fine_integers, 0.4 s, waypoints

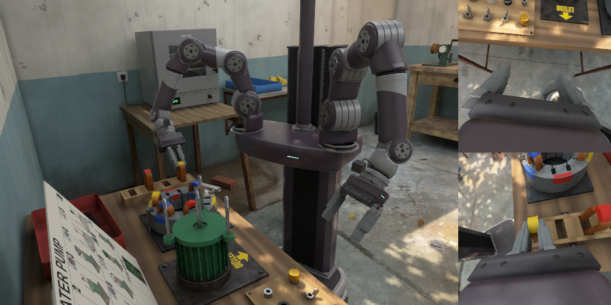R 356 -273 91, 26 69 -67, 94 -35 0, 18. L 379 332 77, 59 -29 -75, -46 -89 -2, 94. Base. Camera 1074 573 532, -72 -61 -35, -63 77 -5
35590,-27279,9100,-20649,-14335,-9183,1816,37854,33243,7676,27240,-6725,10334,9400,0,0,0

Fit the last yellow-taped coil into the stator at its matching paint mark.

35595,-27237,11027,-20638,-14341,-9198,0,37879,33192,7681,27238,-6726,10345,9400,-1,0,0
